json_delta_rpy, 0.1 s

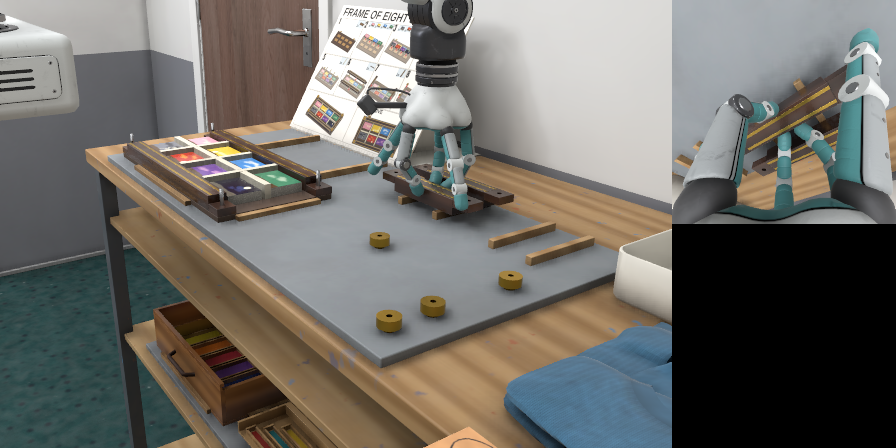R 659 -96 51, 0 0 -100, 100 0 0, 29, tips 0 -24 146, 100 -32 140, 12 18 146, -12 18 146, -100 -33 139. Base. Camera -13 -855 369, 51 78 -36, 83 -55 0

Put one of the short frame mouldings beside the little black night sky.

{"arm": {"position": {"x": -1.2, "y": 1.0, "z": 1.8}, "rotation": {"roll": 0.0, "pitch": 0.1, "yaw": 0.5}, "grip": 0.09, "thumb": {"thumb_x": 0.0, "thumb_y": 2.9, "thumb_z": -1.8}, "middle": {"middle_x": -0.9, "middle_y": -2.6, "middle_z": -0.9}, "ring": {"ring_x": 1.7, "ring_y": -2.7, "ring_z": -1.8}, "little": {"little_x": 3.2, "little_y": 0.7, "little_z": 1.2}}}
